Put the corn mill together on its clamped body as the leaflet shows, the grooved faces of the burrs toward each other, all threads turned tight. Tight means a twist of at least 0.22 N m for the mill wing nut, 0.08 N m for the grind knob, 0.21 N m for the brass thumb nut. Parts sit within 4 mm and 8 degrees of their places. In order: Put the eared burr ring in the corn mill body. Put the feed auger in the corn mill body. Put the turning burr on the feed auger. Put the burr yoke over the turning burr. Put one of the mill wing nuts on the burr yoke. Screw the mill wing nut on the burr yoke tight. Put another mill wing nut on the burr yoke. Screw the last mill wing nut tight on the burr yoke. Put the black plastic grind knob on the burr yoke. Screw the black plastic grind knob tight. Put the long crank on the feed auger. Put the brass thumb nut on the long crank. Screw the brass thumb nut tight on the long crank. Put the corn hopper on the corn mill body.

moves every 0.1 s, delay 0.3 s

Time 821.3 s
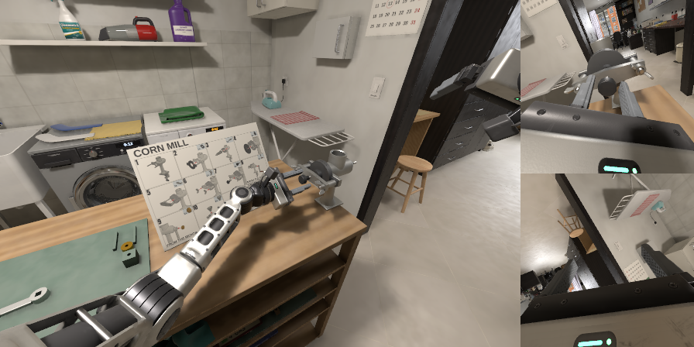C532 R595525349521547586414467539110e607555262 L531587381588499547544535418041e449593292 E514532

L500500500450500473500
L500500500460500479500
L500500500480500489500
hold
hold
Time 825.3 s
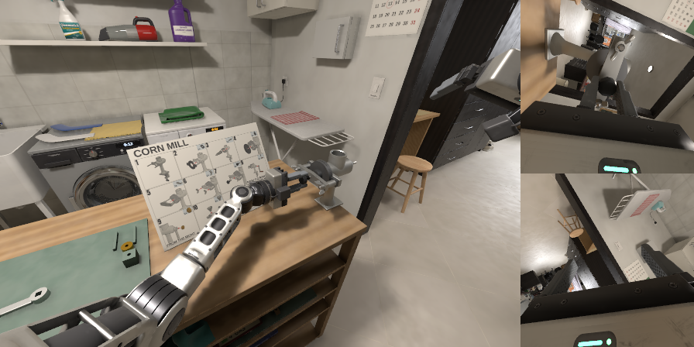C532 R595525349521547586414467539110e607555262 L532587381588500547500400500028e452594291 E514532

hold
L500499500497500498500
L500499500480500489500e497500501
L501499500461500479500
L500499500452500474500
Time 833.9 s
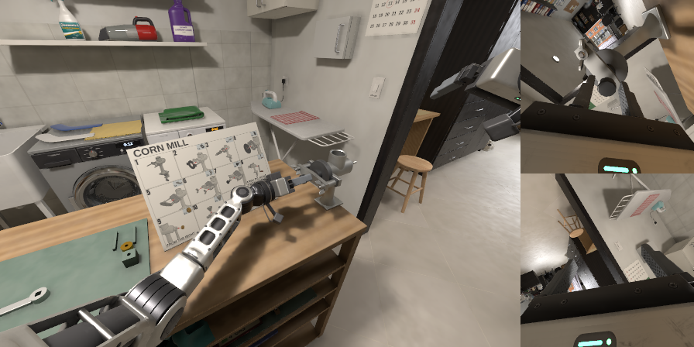C532 R595525349521547586414467539110e607555262 L532587382588500547470578555041e451593292 E514532

L500500499450500473500
L500500500450501473500
L500500500450501473500
L501500500450500474500
L500500500450500474500e497499501
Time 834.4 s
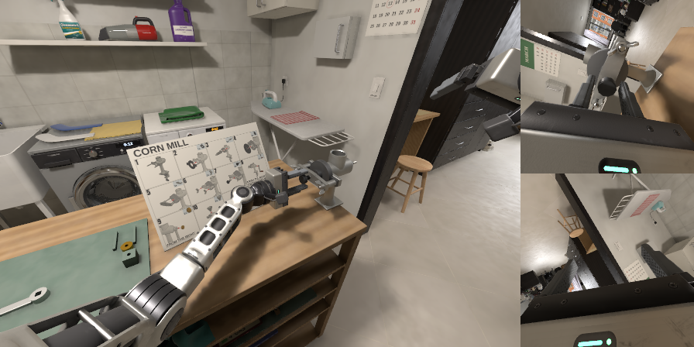C532 R595525349521547586414467539110e607554262 L532587382588500547517594469041e451593291 E514532

L500499500450500474500
L499500500450500473500
L500500500450500473500
L500500500450500474500
L500499500454500476500
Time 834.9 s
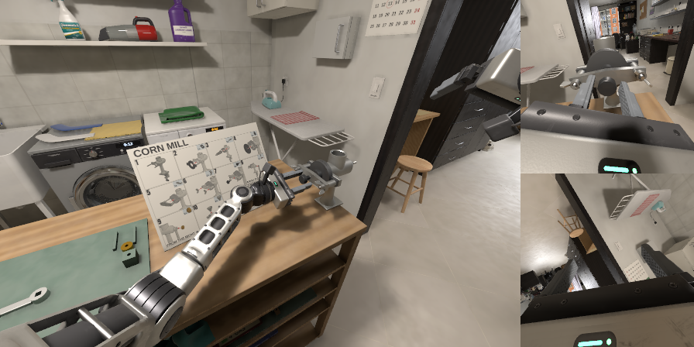C532 R595525349521547586414467539110e607555262 L532587382588500547546517413041e450593292 E514532

L500500500471500484500
L500501500488500494500
L500500500498500499500
L500499500
hold
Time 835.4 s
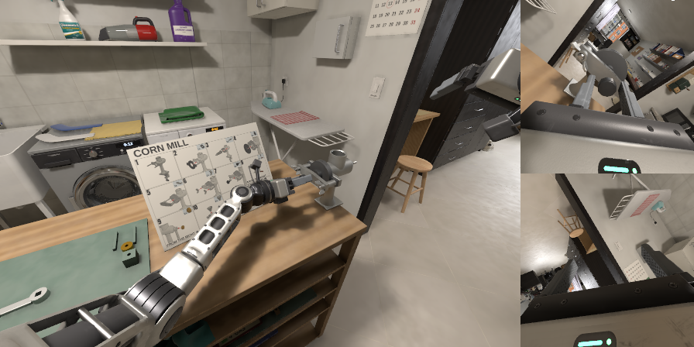C532 R595525349521547586414467539110e607555262 L532587382588500547537440429041e451593292 E514532

L500500500500500500460
L500500500
hold
hold
L500500500503500502500
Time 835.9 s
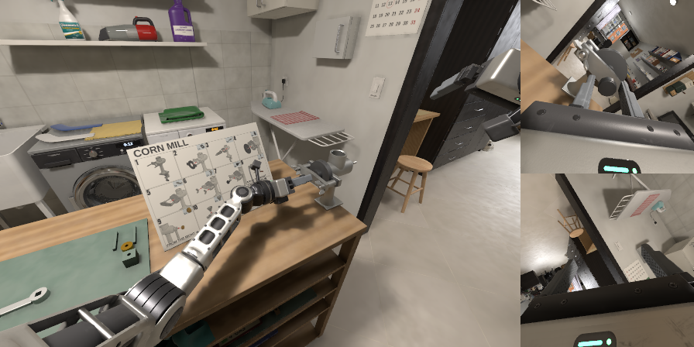C532 R595525349521547586414467539110e607555262 L532587382588500547537440429029e451593292 E514532

L500500500520500511500
L500500500539500521500
L500500500548500525500
L500500500550500526500
L500500500550500527500
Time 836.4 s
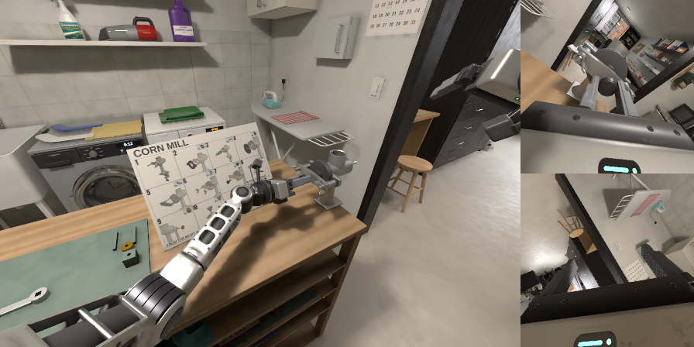C532 R595525349521547586414467539110e607555262 L532587382588500547544468416028e451593292 E514532

L500500500550500527500
L500500499550500526500
L500500499550500526500e497500500
L500500499550500527500
L500500499551500527500
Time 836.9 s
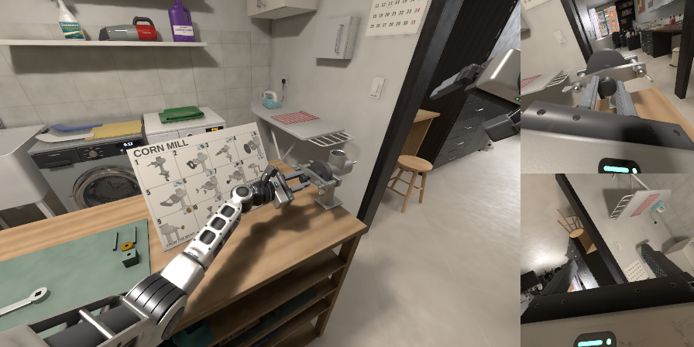C532 R595525349521547586414467539110e607555262 L532587382588500547535565433028e451593291 E514532

L500501499551500526500
L500501499550500526500
L500501499550500526500
L500501499550500526500
L500501499550500527500
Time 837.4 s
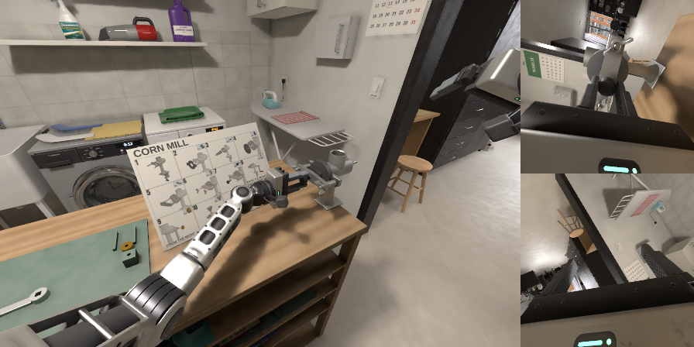C532 R595525349521547586414467539110e607555262 L532587382588500547491598516028e451593291 E514532

L500501499550500527500
L500501500550500527500
L500501500550500527500
L500501500550500527500
L500501500550500527500
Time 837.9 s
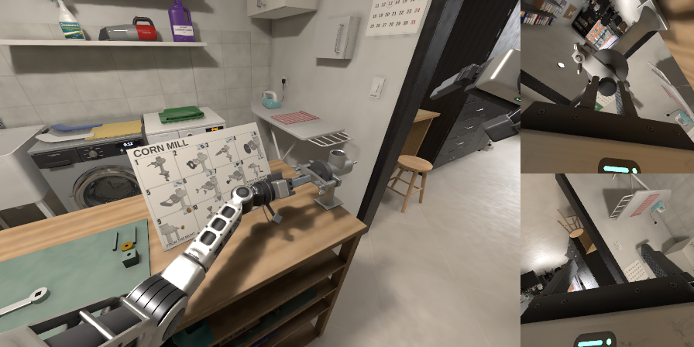C532 R595525349521547586414467539110e607555262 L532587382588500547456534583028e452593291 E514532

L500501500550500527500
L500501500550500526500
L500501500550500526500
L500501500550499527500
L500501500550499527500
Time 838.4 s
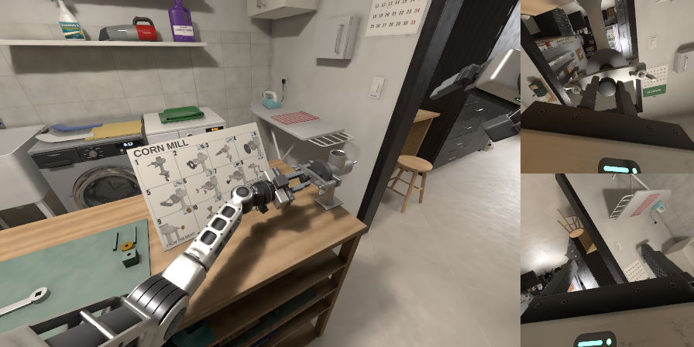C532 R595525349521547586414467539110e607555262 L532587382588499547464436568028e452593291 E514532

L500501500547499525500
L500500500530500516500
L500500499512500507500
L500501499503500502500
hold
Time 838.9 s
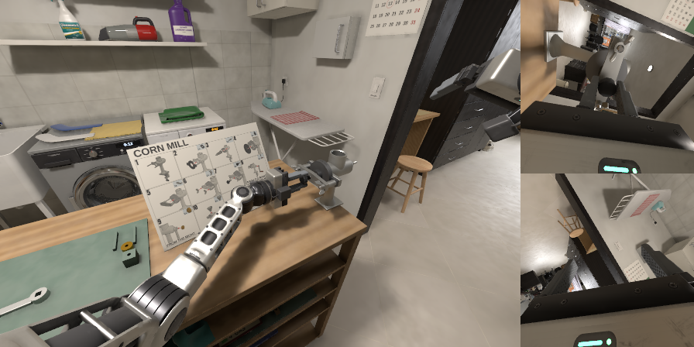C532 R595525349521547586414467539110e607555262 L532587382588499547500400499029e452593291 E514532

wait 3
L500501500501501501518
hold
hold
L500499500
L496499497e492503499
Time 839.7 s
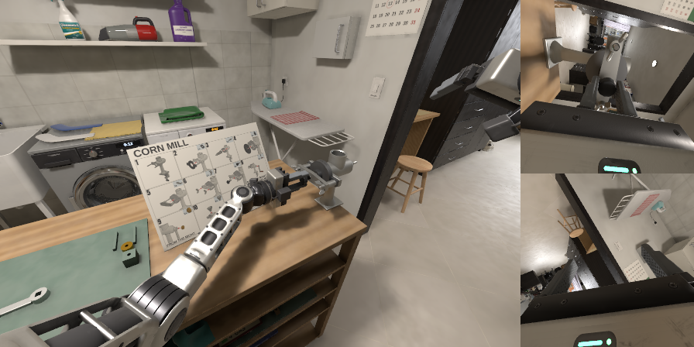C532 R595525349521547586414467539110e607555262 L532588382588500547501400497044e452593291 E514532

L487499493
L477500489497499500500
L471500485493498500500
L471501483486496501500e469510484
L474501486479493501500e475507487
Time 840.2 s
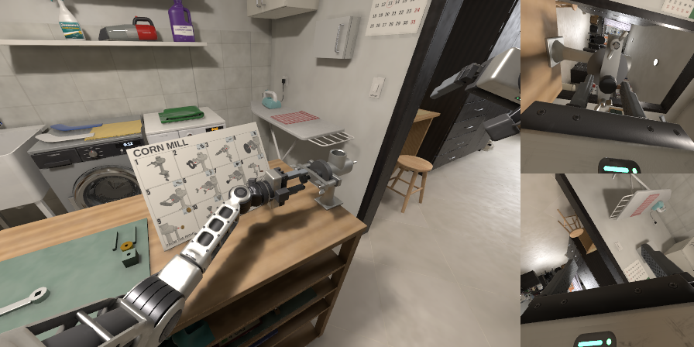C532 R595525349521547586414467539110e607554262 L528587380588500547502400497046e446596289 E514532

L478501488474490501500e484505490
L477503488470487500500e492506489
L474503487468484500500e500507489
L473503487468482500500e506506491
L472502487469479500500e510505494
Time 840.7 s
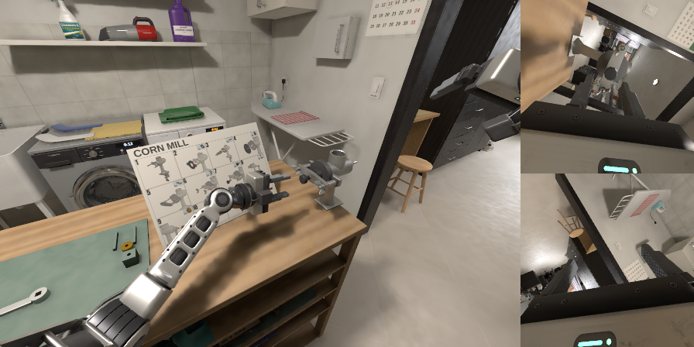C532 R595525349521547586414467539110e607555262 L514588372582519554502405531046e435600282 E514532

L472503486470477499500e513503495
L472503485471476499500e515502498
L472502484473474499500
L472501484475473500500
L472501484478472500500
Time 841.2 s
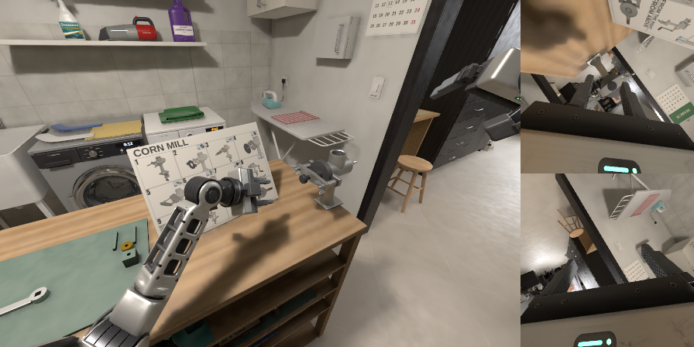C532 R595525349521547586414467539110e607555262 L499589365561551561480435574046e440603278 E514532

L474501485480473500500
L479501488484477500500
L485501491489483501500
L493501495494491501500
hold
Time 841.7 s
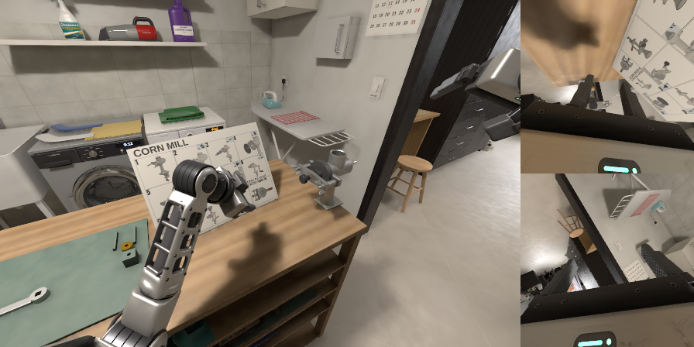C532 R595525349521547586414467539110e607554262 L484590356531575558442467574046e447601281 E514532

L500500500500500500500
hold
hold
hold
B500500503
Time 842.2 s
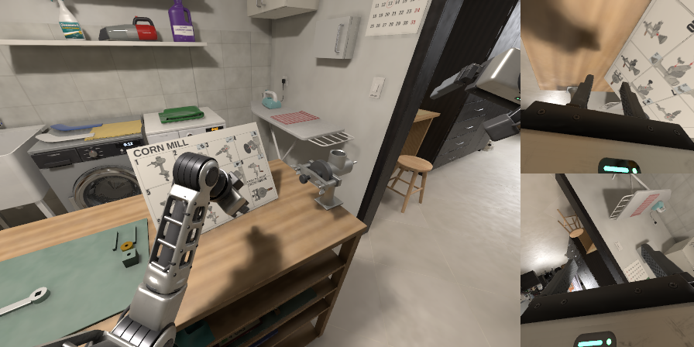C532 R595525349521547586414467539110e607554262 L481590355524579556433472569046e448601281 E514532

B500500508
B500500514
B500500519
B500500525
R499500501 B500500531
B500500536
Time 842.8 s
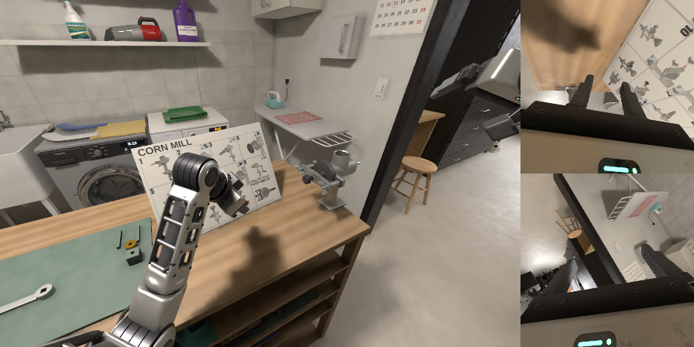C532 R595525349521547586414467539110e606554263 L481590355524579556434472569046e447601281 E514532

L499500500 B500500541
B500500546
B500500551
B500500556
R499500500 B500500560
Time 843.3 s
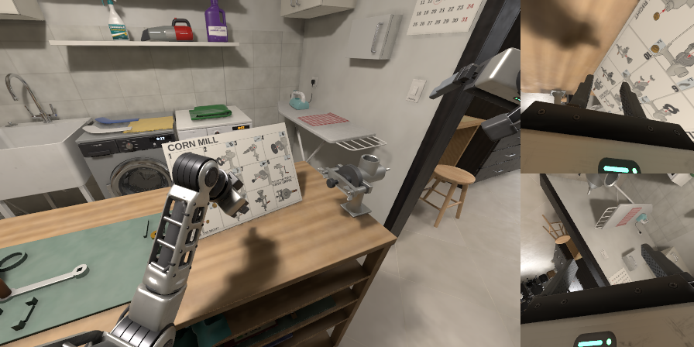C532 R595525350521547586414467539110e606554265 L481590355524579556434472569046e447601280 E514532

B500500564
B500500568
L499500500 B500500572
B500500575
B500500578
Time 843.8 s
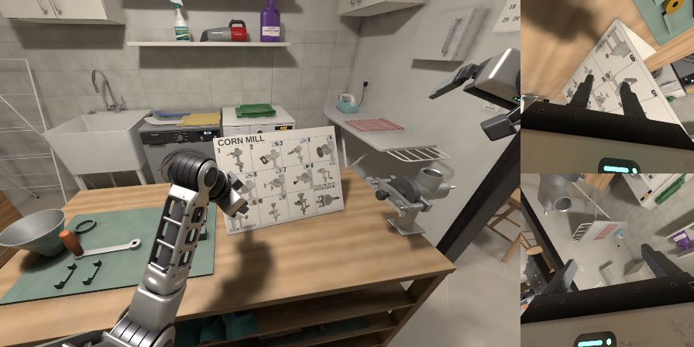C532 R595525350521547586414467539110e605554266 L481590355524579556434472569046e446601280 E514532

B500500580
R499500500 B500500582
B500500584
B500500586
B500500587
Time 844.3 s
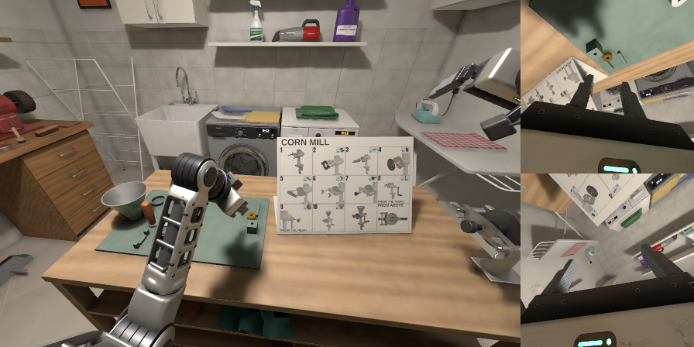C532 R595525350521547586414467539110e605554266 L481590355524579556434472569046e446601280 E514532

B500500587
B500500588
B500500588
B500500587
B500500586
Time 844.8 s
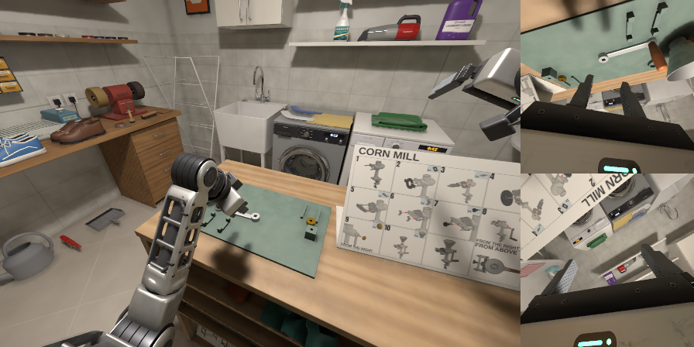C532 R595525350521547586414467539110e605554267 L481590355524579556434472569046e446601279 E514532

B500500585
B500500584
B500500582
B500500580
B500500577
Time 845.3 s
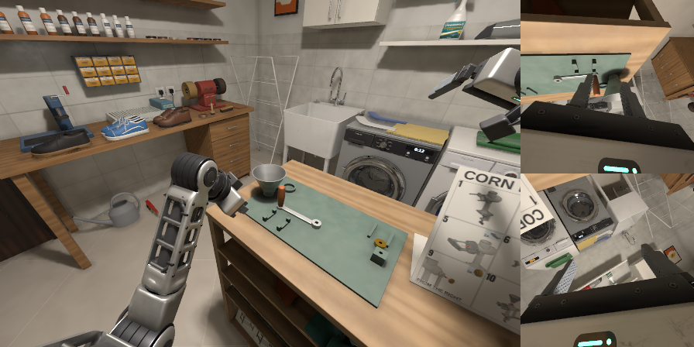C532 R595525350521547586414467539110e605554266 L481590355525579556434472569046e446601280 E514532

B500500573
B500500570
R501500500 B500500567
B500500563
B500500559
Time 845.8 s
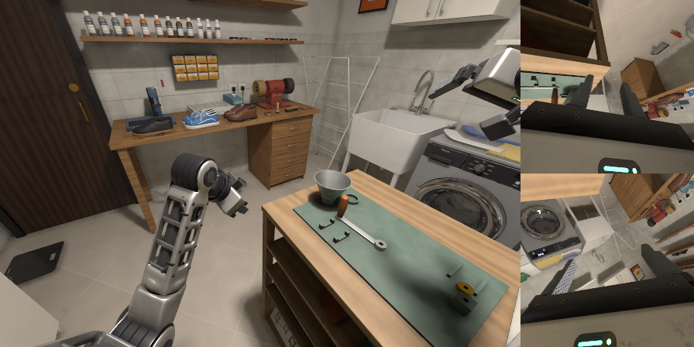C532 R595525350521547586414467539110e605554266 L481590355525579556434472569046e446601280 E514532

B500500554
L501500500 B500500549
B500500544
R501500499 B500500540
B500500535
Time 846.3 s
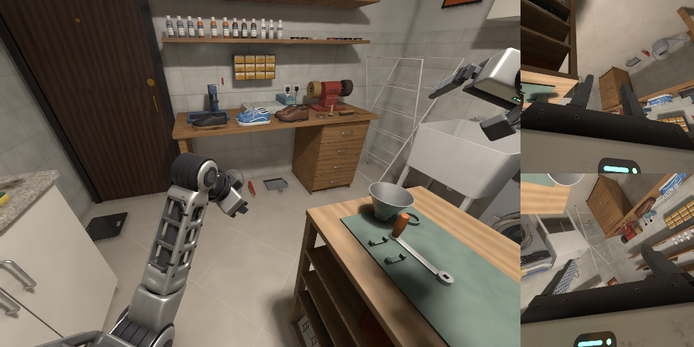C532 R595525350521547586414467539110e606554265 L481590355524579556434472569046e447601280 E514532

B500500529
B500500523
L501500500 B500500517
R501499499 B500500512
L501500500
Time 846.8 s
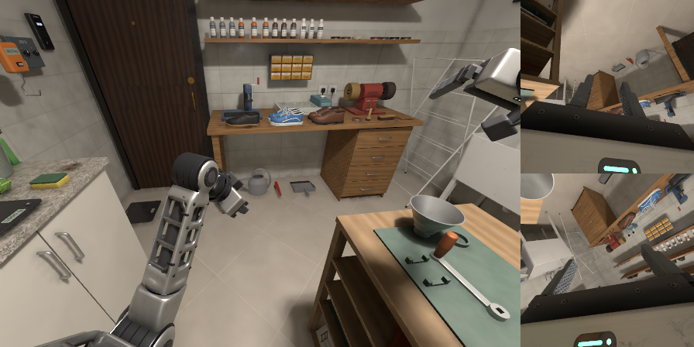C532 R595525349521547586414467539110e606554263 L481590355524579556434472569046e448601281 E514532

B495500505
B483500512
B466499524
R498498497 B453499533
R498498497 B448498537
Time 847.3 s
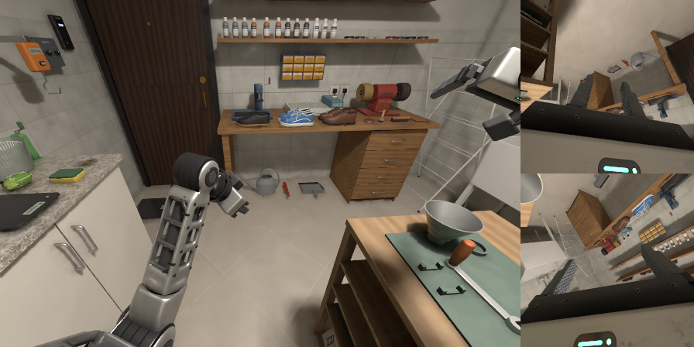C532 R595525349521547585414467539110e606554261 L481590354524579556434472569046e447601279 E514532

R499500500 L499499499 B451498536
B460499529
B474500519
R501501501 L501501502
hold
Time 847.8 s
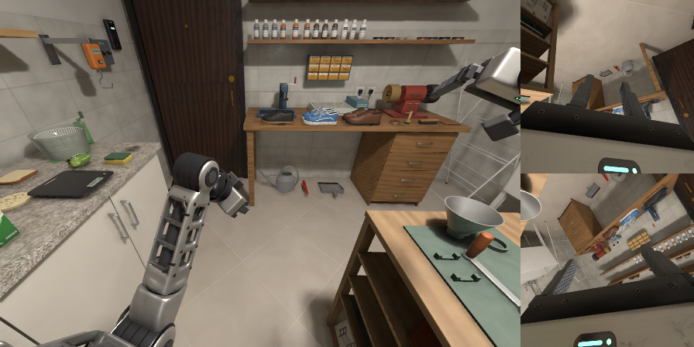C532 R595525349521547586414467539110e606555262 L481590355524579556434472569046e447601279 E514532

L502502502
hold
hold
hold
hold
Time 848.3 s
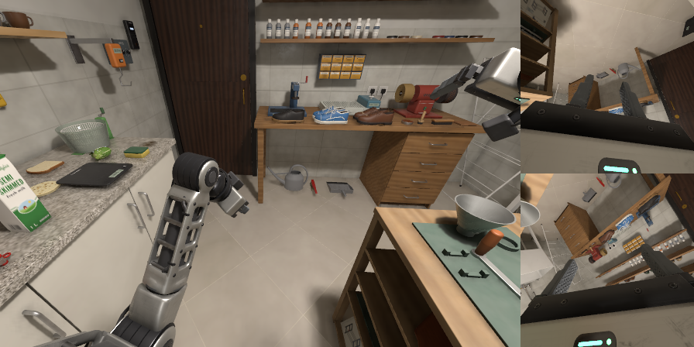C532 R595525349521547586414467539110e606554262 L482590354524579556434472569046e448601281 E514532

E496500
E477501
E446503
E412504
E386505
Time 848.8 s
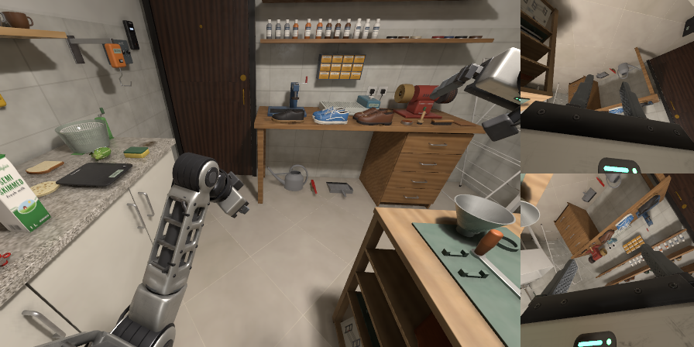C532 R594525350520547586414467539110e606554263 L481590354524579556433472569046e448601281 E513532

E375506
E383505
E408504
E444503
hold
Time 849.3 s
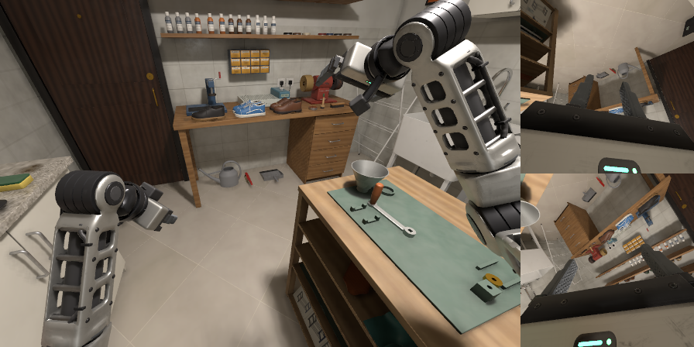C533 R523524383477547585406467492110e576554312 L422589332494579561408472528046e428600251 E485533

hold
hold
hold
hold
hold
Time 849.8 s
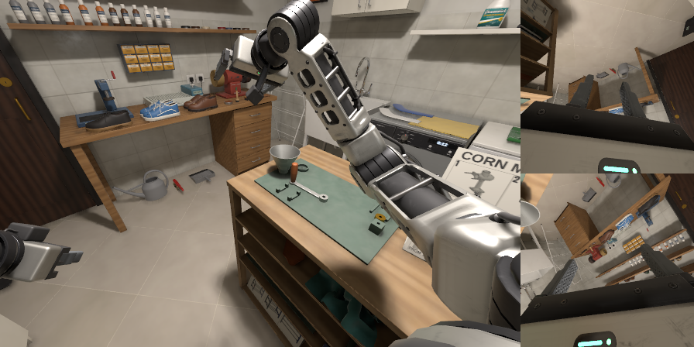C534 R483524385456547576411467469110e552554330 L398589310479579557404472504046e425600233 E470534

R506508501498499496496
R514518503496497492487
R524531505493495487500
R532541507491493484490
R538548508489491481500
R541551507487490480490
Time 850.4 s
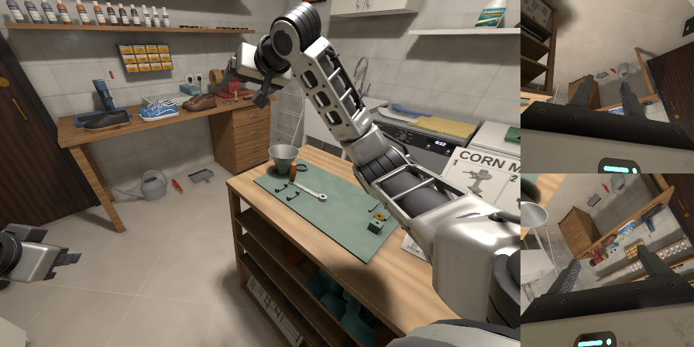C534 R488531386458556572409475467097e556554329 L398589309479579557404472504046e425600233 E470534

R542553507486490481500
R542553507486490482490
R542552507485490483500
R542551506484490484489
R543551506483490485500
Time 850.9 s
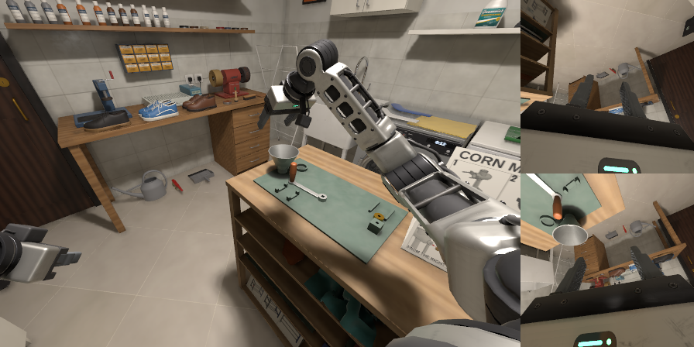C534 R510558390471582549412497453067e569556325 L398589309479579557404472504046e425600233 E470534

R543550506483490486490
R542550506483491487500
R541549506484492488494
R534548505486493490500
R526545503489495492500
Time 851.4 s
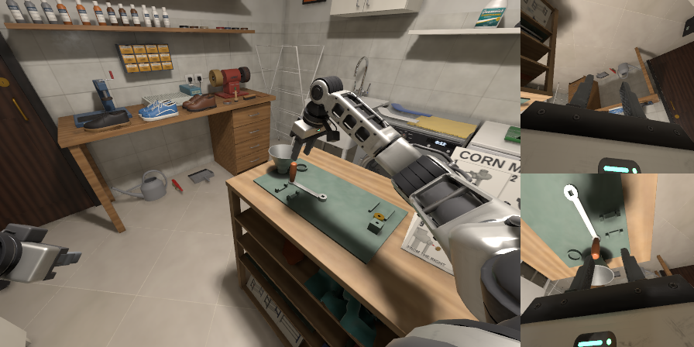C534 R532585393489598517422502438046e571556324 L398589309479579557404472504046e425600233 E470534

R515536502494497495500
R506526501
R501514501
hold
hold
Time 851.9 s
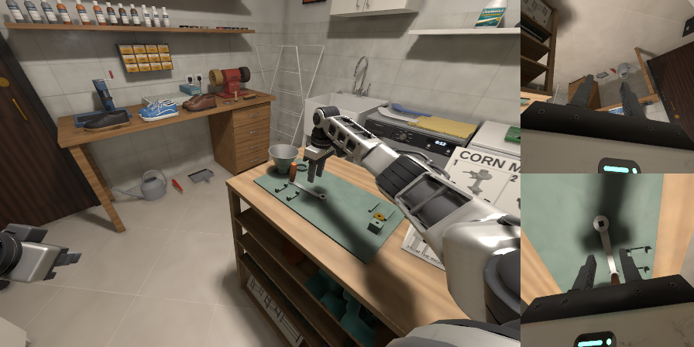C534 R544606394500600499427500431040e565558326 L398589309479579557404472504046e425600233 E470534

hold
R500500500
R500502500
R500509500
R500517500
R500522500
R500523500
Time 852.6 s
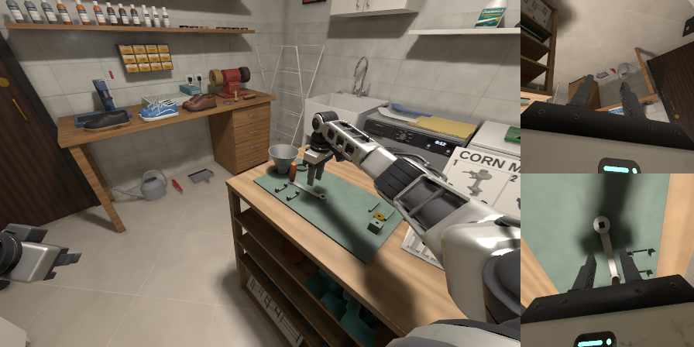C534 R544608395500600500427500431040e564559326 L398589309479579557404472504046e425600233 E470534

R499522500
R500519500
R500510500
R500503500
hold
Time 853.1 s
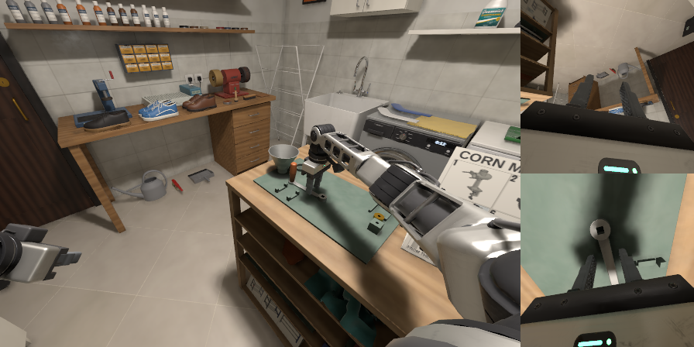C534 R544620395500600500427500431040e562563325 L398589309479579557404472504046e425600233 E470534

hold
R500500500500500500460
hold
hold
hold
hold
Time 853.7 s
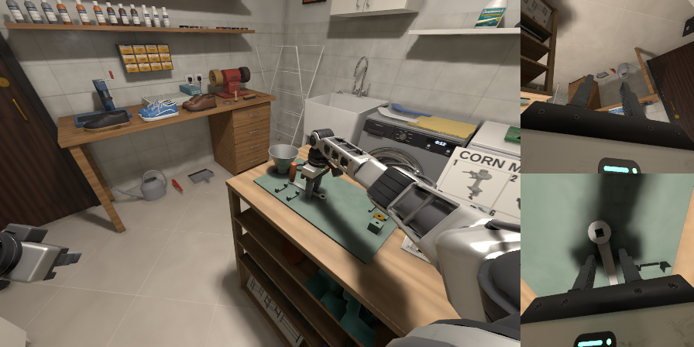C534 R544621395500600500427500431018e562563325 L398589309479579557404472504046e425600233 E470534

hold
R500491500
R500480499
R497466498
R494460494501502502500
R488466490503512507500e522496493
R483479485505524513500e530505486
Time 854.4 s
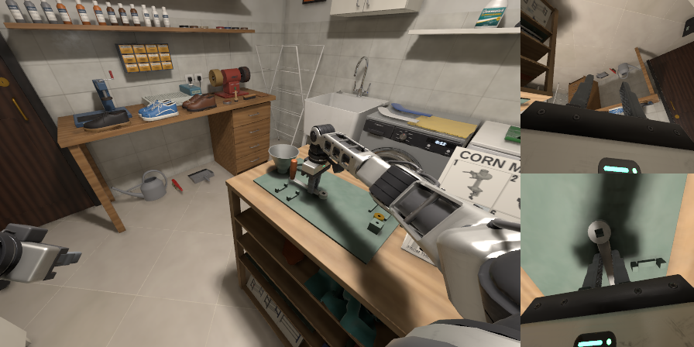C534 R544614394501600500427500431018e564561325 L398589309479579557404472504046e425600233 E470534

R479488481505529517500e533511480
R477492479504530519500
R475493478502530520500
R474494477500530521500
R474493477499529522500
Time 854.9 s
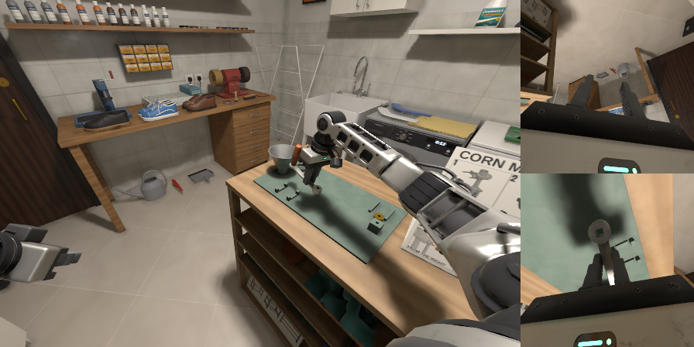C534 R535603386481597511408486464018e578564317 L398589309479579557404472504046e425600233 E470534

R475493477497528522500
R476492478495527523500
R476492478494527524500
R476492477493525524500
R476492477492524524500
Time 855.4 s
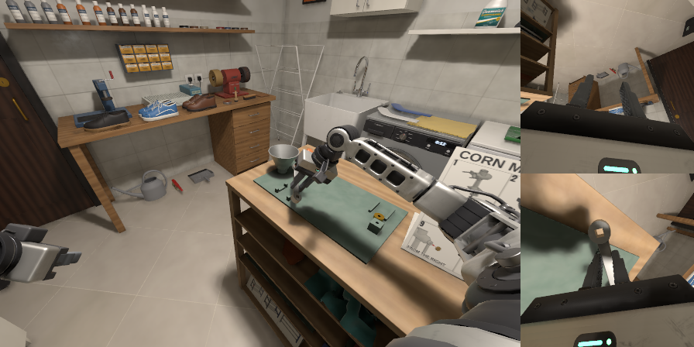C534 R521599374454585525415450514018e590569305 L398589309479579557404472504046e425600233 E470534

R477492478490522525500
R477492478489521526500
R477491477488520527500
R477491476487518527500
R477491477486516528500
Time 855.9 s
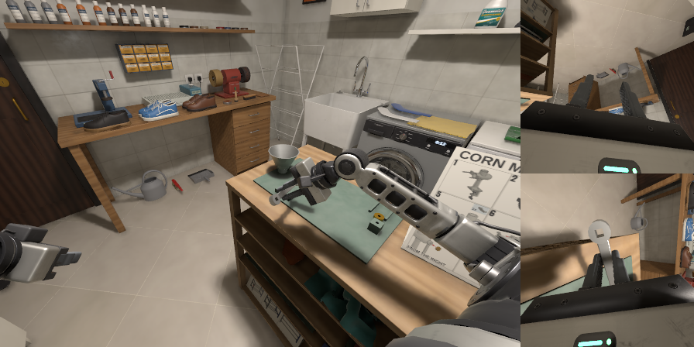C534 R509595362433564538460426554018e593579291 L398589309479579557404472504046e425600233 E470534

R477491477485514528500
R477491476484513528500
R478491476483511529500
R478491477483509529500
R479491477483507529500
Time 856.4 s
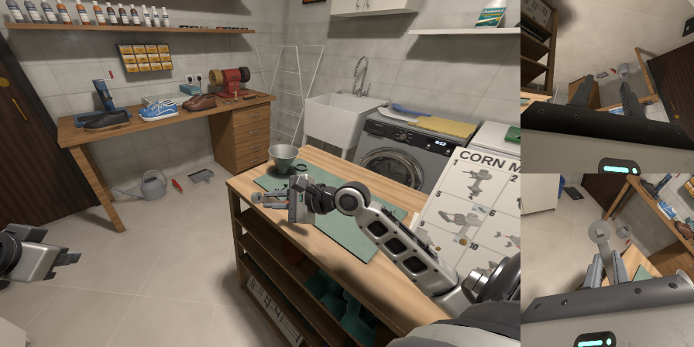C534 R497591349419537546516439577018e583597272 L398589309479579557404472504046e425600233 E470534

R480491477482505528500
R481492479483504526500
R485493484486502521500
R490495488490501515500
R496497494495500508500
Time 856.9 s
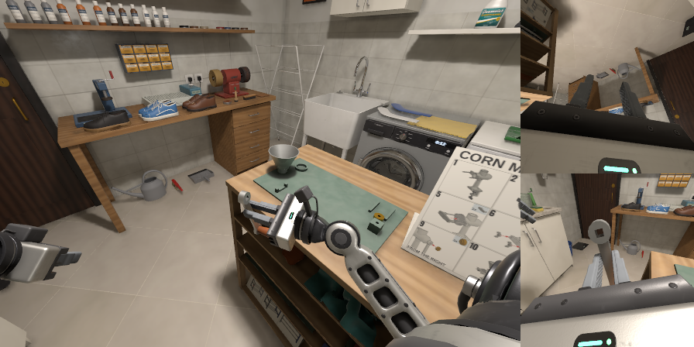C534 R486586338414508550548484586018e568606251 L398589309479579557404472504046e425600233 E470534

R498499498
hold
hold
hold
B497500501
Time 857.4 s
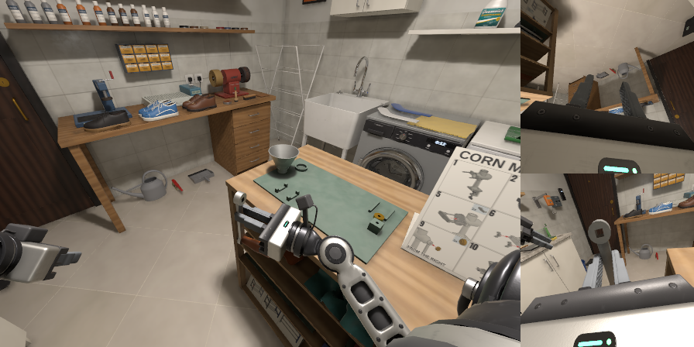C534 R483585335413500550550499587018e564606247 L398589309479579557404472504046e425600233 E470534

B491500503
B483500506
B475500508
B468500510
B462499512
B456499514
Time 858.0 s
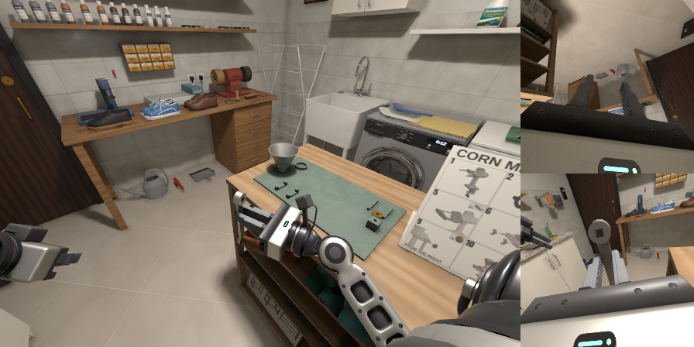C534 R483585335413500550550499587018e564606247 L398589309479579557404472504046e425600233 E470534

R501499499 B450499516
B445499518
B441499519
B437499520
B433499522
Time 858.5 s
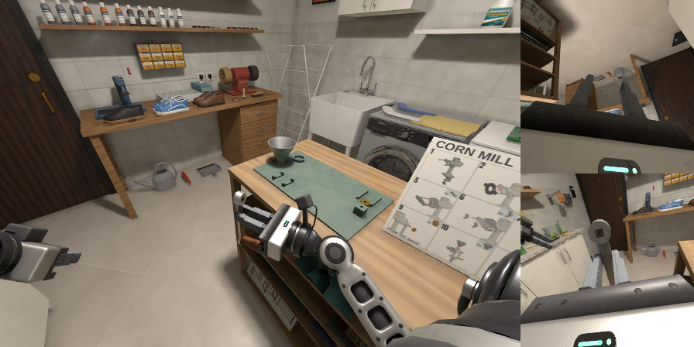C534 R483585334413500550550499587018e564606247 L398589309479579557404472504046e425600233 E470534

B430499523
L500499499 B428499523
B427498523
B426498524
R500500500 L500500500 B426498524
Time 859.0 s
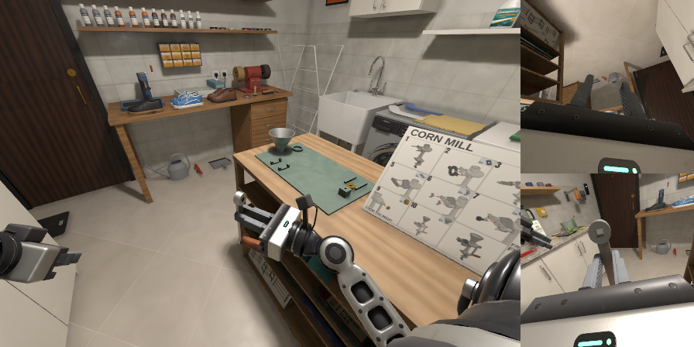C534 R483585335413500550550499587018e564606247 L398589309479579557404472504046e425600233 E470534

B427498524
B428498523
B430499523
R500499500 B433499522
B437499521
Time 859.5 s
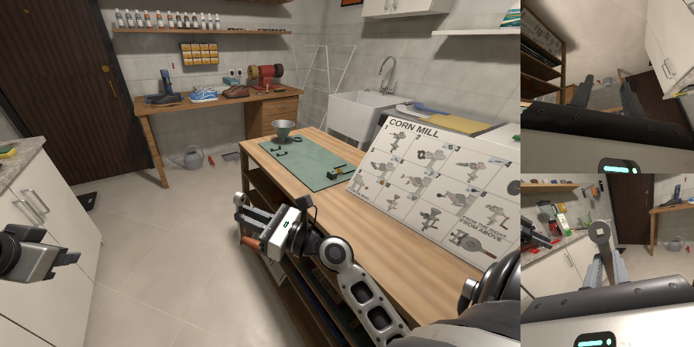C534 R483585335413500550550499587018e564606247 L398589309479579557404472504046e425600233 E470534

B441499519
L501500501 B446499517
B451499516
B457499514
B463500512
